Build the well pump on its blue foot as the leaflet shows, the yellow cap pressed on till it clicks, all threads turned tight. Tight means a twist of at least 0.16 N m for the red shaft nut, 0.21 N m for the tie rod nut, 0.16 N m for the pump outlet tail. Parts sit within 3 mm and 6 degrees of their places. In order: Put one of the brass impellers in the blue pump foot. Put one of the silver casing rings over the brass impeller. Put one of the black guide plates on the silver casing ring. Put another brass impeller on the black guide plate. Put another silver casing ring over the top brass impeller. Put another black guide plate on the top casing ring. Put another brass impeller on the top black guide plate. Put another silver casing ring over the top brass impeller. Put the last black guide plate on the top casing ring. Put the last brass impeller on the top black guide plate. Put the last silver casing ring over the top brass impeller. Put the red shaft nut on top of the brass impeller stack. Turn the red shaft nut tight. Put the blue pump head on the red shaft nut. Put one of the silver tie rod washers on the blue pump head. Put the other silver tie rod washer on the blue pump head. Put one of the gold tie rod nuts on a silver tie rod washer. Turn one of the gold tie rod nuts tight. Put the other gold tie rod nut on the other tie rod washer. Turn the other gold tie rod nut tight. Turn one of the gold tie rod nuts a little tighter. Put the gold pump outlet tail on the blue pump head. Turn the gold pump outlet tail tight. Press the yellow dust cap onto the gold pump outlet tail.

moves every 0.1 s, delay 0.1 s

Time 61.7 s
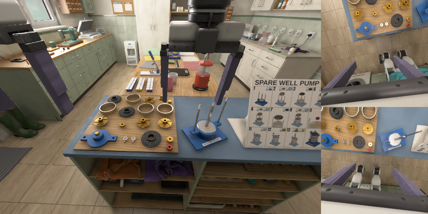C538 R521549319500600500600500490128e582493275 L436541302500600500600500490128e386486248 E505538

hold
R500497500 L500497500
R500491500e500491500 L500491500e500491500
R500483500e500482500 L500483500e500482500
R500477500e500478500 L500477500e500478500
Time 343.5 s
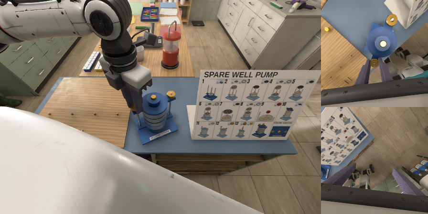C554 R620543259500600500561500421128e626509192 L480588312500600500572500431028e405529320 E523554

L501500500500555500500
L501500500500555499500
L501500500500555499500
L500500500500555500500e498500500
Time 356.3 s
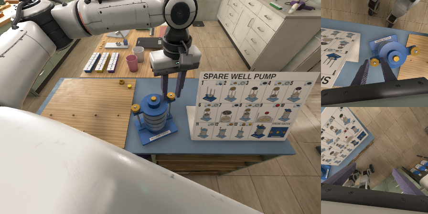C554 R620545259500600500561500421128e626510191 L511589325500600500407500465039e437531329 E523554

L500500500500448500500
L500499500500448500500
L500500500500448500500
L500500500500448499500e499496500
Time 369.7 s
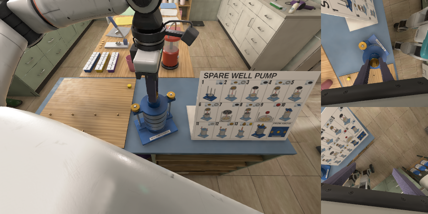C554 R620544259500600500561500421128e626510192 L495580319500600500486500401031e422528327 E523554

L500503501
L500505500
L500505499
L500502501500500500500
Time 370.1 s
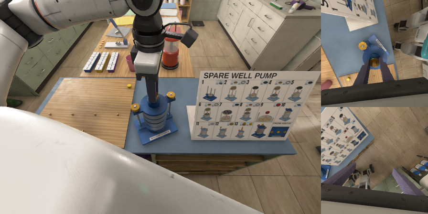C554 R620544259500600500561500421128e626510192 L495582319500600500486500401031e422529327 E523554

hold
hold
L500501501500523500500
L500501501500546500500
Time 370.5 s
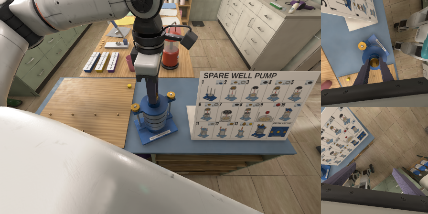C554 R620544259500600500561500421128e626510192 L495582319500600500481500402031e422529327 E523554

L500501501500553500500e500501500
L500501501500554500500
L500502501500554500500
L500502501500554500500
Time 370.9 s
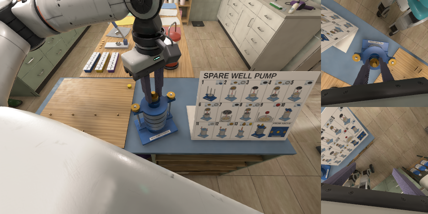C554 R620544259500600500561500421128e626510192 L495582319500600500416500445031e422530327 E523554

L500502501500555500500
L500502501500555500500e500502500
L500502501500554500500
L500502501500554500500
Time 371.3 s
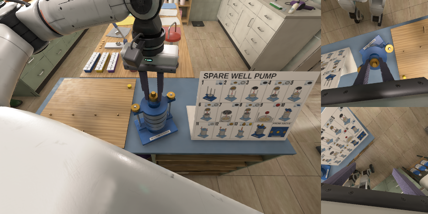C554 R620545259500600500561500421128e626510192 L495583319500600500403500524031e422532327 E523554

L500502501500554500500
L500502501500554500500
L500502501500555500500
L501502501500551500510e500501501
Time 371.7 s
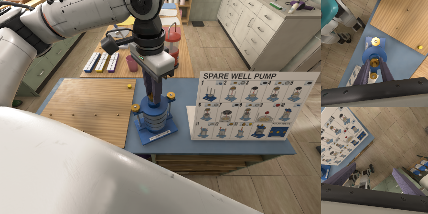C554 R620545259500600500561500421128e626510192 L495583319500600500451500587031e423534327 E523554

L501502501500532500500
L501502501500512500500
hold
hold
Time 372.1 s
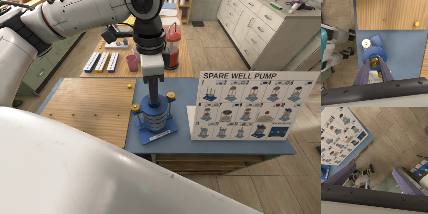C554 R620544259500600500561500421128e626510192 L495583319500600500488500599034e423534327 E523554

L500501500
hold
hold
hold
L500500500500479500500
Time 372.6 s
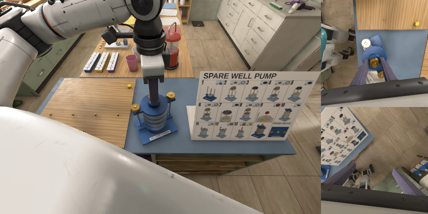C554 R620544259500600500561500421128e626510192 L495583319500600500488500599041e423534327 E523554

L500500500500458500500e498495500
L500500500500450500500e496486499
L500500500500449500500
L500500500500449500500e499493499
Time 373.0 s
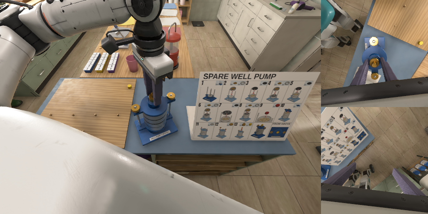C554 R620545259500600500561500421128e626510191 L495584319500600500442500581041e422532327 E523554

L500500500500450500500
L500499500500450500500
L500500500500449500500
L500500500500449500500e498493499
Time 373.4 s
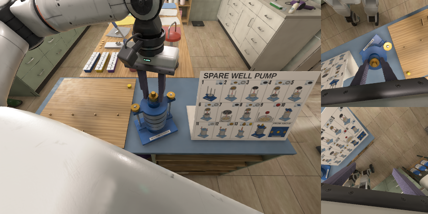C554 R620544259500600500561500421128e626510192 L495583319500600500402500518041e421529326 E523554

L500500500500450500500
L500500500500450500500
L500500500500449500500
L500500500500449500500
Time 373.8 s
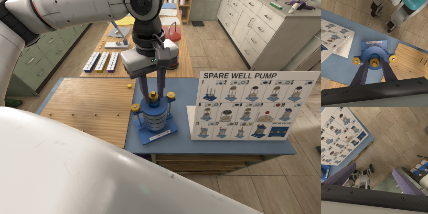C554 R620544259500600500561500421128e626510192 L495583319500600500417500445041e421527326 E523554

L500500500499450500500e500494499
L500500500499450500500
L500500500500449500500
L500500500500449500500
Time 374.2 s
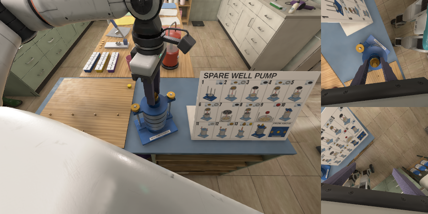C554 R620544259500600500561500421128e626510192 L495583319501600500478500402041e421525326 E523554

L500500500500450500500
L500500500500450500500e500493499
L500500500499449500500
L500500500499449500500
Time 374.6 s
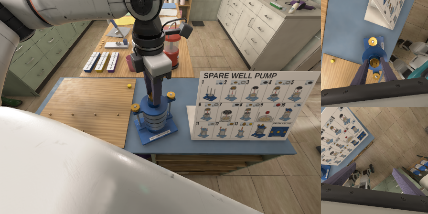C554 R620544259500600500561500421128e626510192 L495583319500600500552500415041e421524326 E523554

L500500500500450500500
L500500500500450500500e500494499
L500500500500453500481
L500500500500471500500
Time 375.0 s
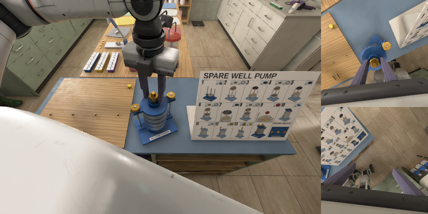C554 R620544259500600500561500421128e626510192 L495583319500600500597500475041e420522325 E523554

L500500500500495500500
L500500500500523500500
L500500500500544500500
L500500500500553500500e500502500
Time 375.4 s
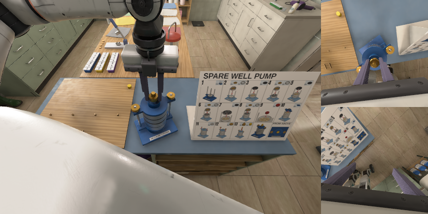C554 R620545259500600500561500421128e626510192 L495583319500600500599500485031e420522325 E523554

L500500500500555500500
L500500500500556500500
L500500500500555500500
L500500500500555500500
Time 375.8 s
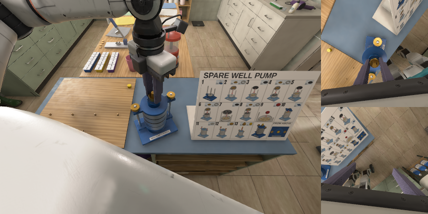C554 R620544259500600500561500421128e626510192 L495583319500600500557500418031e421523326 E523554

L499500500500555500500e499501500
L499500501500555500500
L499500501500555500500
L499500501500555500500
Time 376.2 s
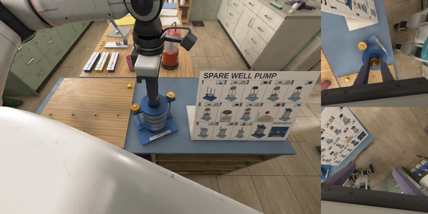C554 R620544259500600500561500421128e626510192 L495583319500600500477500403031e421525326 E523554

L500500501500555500500
L500500501500555500500e501502501
L500500501500555500500
L500500501500555500500
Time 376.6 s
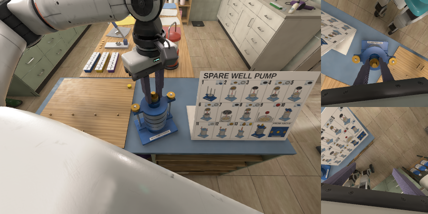C554 R620545259500600500561500421128e626510192 L495584319500600500412500452031e421528326 E523554

L500500501500555500500
L500500501500555500500
L500500501500556500500e500501500
L500500501500556500500
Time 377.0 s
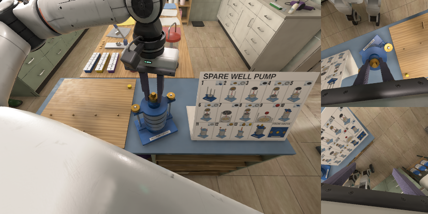C554 R620545259500600500561500421128e626510191 L495584319500600500405500533031e422531327 E523554

L500500501500555500500
L501500501500555499500
L501500501500551499510e501502500
L501500501500532500500
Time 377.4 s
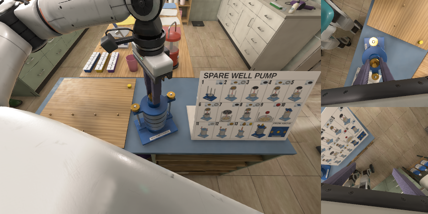C554 R620544259500600500561500421128e626510192 L495583319500600500461500592031e422531327 E523554

L501500501500512500500
hold
L501500501500500499500
L500500500
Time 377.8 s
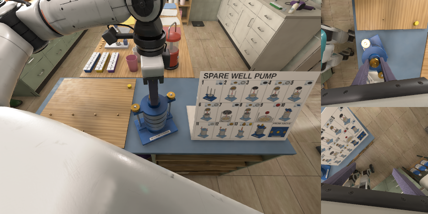C554 R620544259500600500561500421128e626510192 L495584319500600500490500599041e422532327 E523554

hold
hold
hold
L500500500500479500500
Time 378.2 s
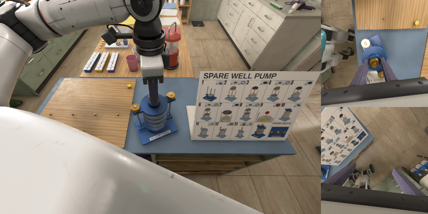C554 R620544259500600500561500421128e626510192 L495584319500600500490500599041e422532327 E523554

L500500500500457500500
L500500500500450500500
L500500500500450500500e499494500
L500500500500450500500
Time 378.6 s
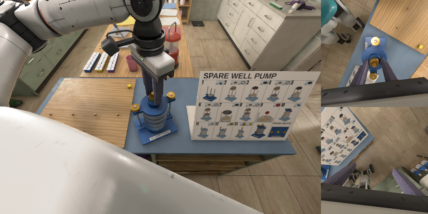C554 R620545259500600500561500421128e626510192 L495584319500600500435500576041e422532327 E523554

L500500500500450500500
L500500500500449500500
L500500500500449500500e499494499
L500500500500450500500
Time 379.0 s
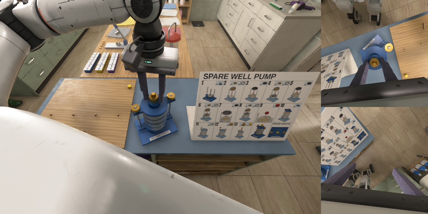C554 R620545259500600500561500421128e626510191 L495584319500600500400500510041e422530327 E523554

L500499500500450500500
L500500500499450500500
L500500500499450500500
L500500500500449500500e498493499
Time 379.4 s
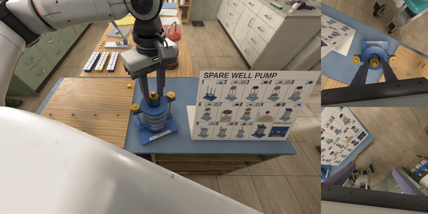C554 R620544259500600500561500421128e626510192 L495583319500600500421500439041e421528326 E523554

L500500500500449500500
L500500499500450500500
L500500500500450500500
L500500500500450500500
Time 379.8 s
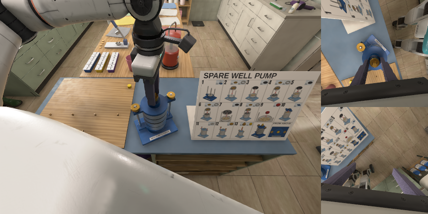C554 R620544259500600500561500421128e626510192 L495583319500600500486500401041e421526326 E523554

L500500500500450500500e500493499
L500500500499449500500
L500500500499449500500
L500500500500450500500
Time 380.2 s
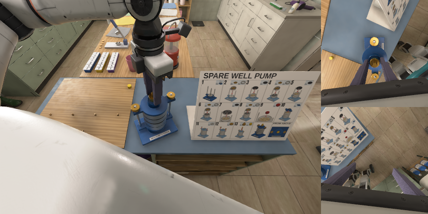C554 R620544259500600500561500421128e626510192 L495583319500600500559500419041e420524326 E523554

L500500500500454500481
L500500500500471500500
L500500500500494500500
L500500500500523500500e500500500
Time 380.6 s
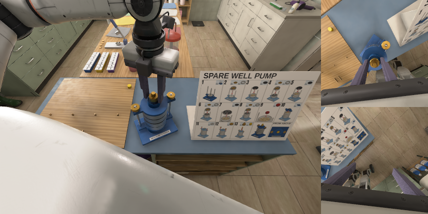C554 R620544259500600500561500421128e626510192 L495583319500600500592500460036e420523326 E523554

L500500500500545500500
L500500500500553500500
L500500500500555500500e502504501
L500500500500555500500
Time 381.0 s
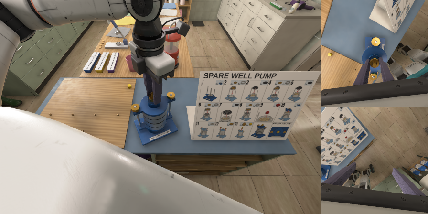C554 R620544259500600500561500421128e626510192 L495584319500600500549500413031e421524326 E523554

L499500500500555500500
L499500501500555500500e500503500
L499500501500555500500
L499500501500555500500
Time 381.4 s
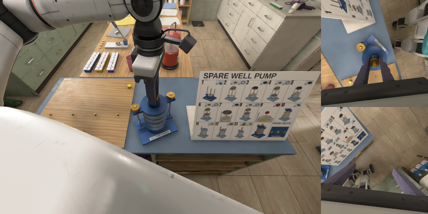C554 R620544259500600500561500421128e626510192 L495583319500600500468500405031e421526326 E523554

L499500501500556500500
L500500501500555500500e500502501
L500500501500555500500
L500500501500555500500
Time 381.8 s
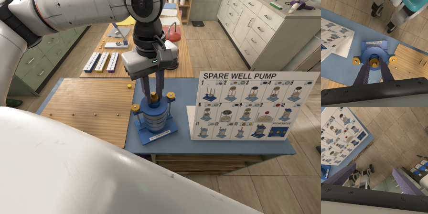C554 R620545259500600500561500421128e626510192 L495584319500600500408500460031e421529327 E523554

L500500501500555500500
L500500502500555499500e499502500
L500500502500555499500
L500500502501555499500
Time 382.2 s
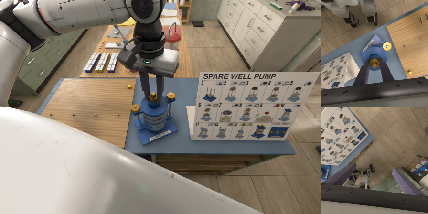C554 R620545259500600500561500421128e626510192 L495584319500600499409500542031e422530327 E523554

L501500501501555499500
L501500501500555500500
L501500501500552500510e501500500
L501500501500533499500
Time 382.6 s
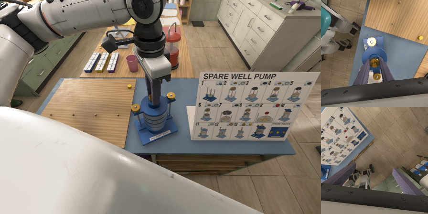C554 R620545259500600500561500421128e626510191 L495584319499600500469500595031e422532327 E523554

L501500501500512499500
hold
hold
hold
hold
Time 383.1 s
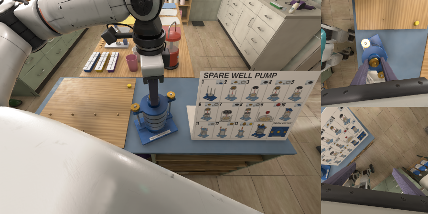C554 R620544259500600500561500421128e626510192 L495583319500600500489500599041e422531327 E523554

hold
L500500500500479500500
L500500500500457500500
L500500500500450500500
L500500500500450500500e499495500
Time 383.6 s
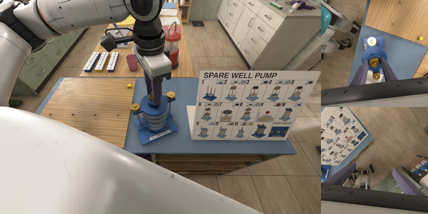C554 R620544259500600500561500421128e626510192 L495583319500600500450500587041e422531327 E523554

L500500500500449500500
L500500500500449500500
L500500500499449500500
L500499500500449500500e499493499
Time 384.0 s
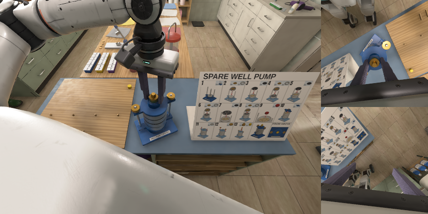C554 R620545259500600500561500421128e626510191 L495585319500600500404500527041e422531327 E523554

L500500500500450500500
L500500500500450500500
L500500500500449500500
L500500500500449500500
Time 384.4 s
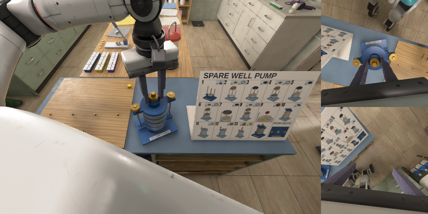C554 R620544259500600500561500421128e626510192 L495584319500600500412500453041e421528326 E523554

L500499500500450500500e499493499
L500500500499450500500
L500500500499449500500
L500500500500449500500
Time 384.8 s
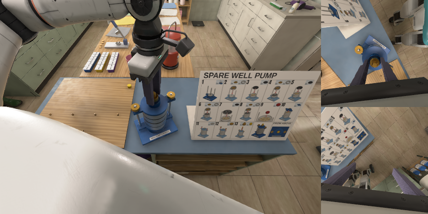C554 R620544259500600500561500421128e626510192 L495583319500600500469500405041e421526326 E523554

L500500500500449500500
L500500500500449500500e499493499
L500500500500450500500
L500500500500450500500
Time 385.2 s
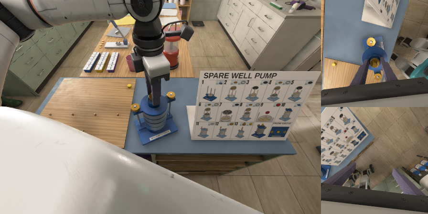C554 R620544259500600500561500421128e626510192 L495583319500600500545500410041e421524326 E523554

L500500500499449500500
L500500500499449500500
L500500500500450500500e499494499
L500500500500453500481
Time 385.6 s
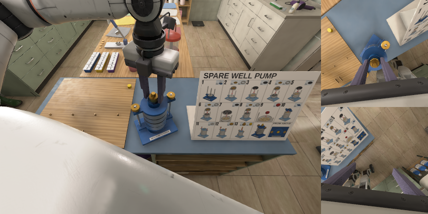C554 R620544259500600500561500421128e626510192 L495584319500600500594500466041e421523326 E523554

L500500499500471500500
L500500500500494500500
L500500500500523500500
L500500500500545500500
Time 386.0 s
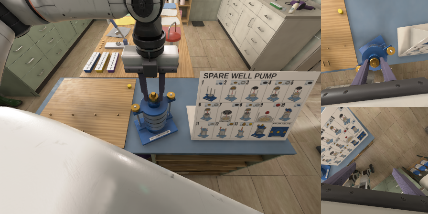C554 R620544259500600500561500421128e626510192 L495584319500600500600500494031e420522325 E523554

L500500500500553500500e499502500
L500500500500555500500
L500500500500555500500
L500500500500555500500
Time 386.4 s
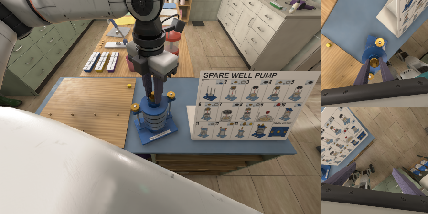C554 R620544259500600500561500421128e626510192 L495583319500600500565500424031e421523326 E523554

L500500500500555500500
L500500500500555500500e500502501
L500500501500555500500
L500500501500555500500
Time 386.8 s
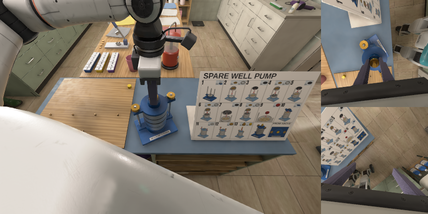C554 R620545259500600500561500421128e626510192 L495584319500600500488500401031e421526326 E523554

L499500501500555500500
L500500501500556500500
L500500501500556500500e500501500
L500500501500555500500
